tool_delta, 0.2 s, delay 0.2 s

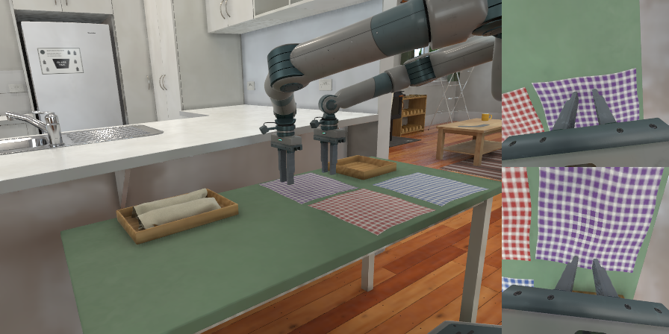R 290 369 1304, 0 100 -1, -50 1 86, 34. L 114 368 1201, 0 100 0, -50 0 87, 34. Base. Camera 413, -1 25 97, 100 5 0

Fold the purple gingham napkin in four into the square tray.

R505500526499500500500 L504500526500500500500 B500500500
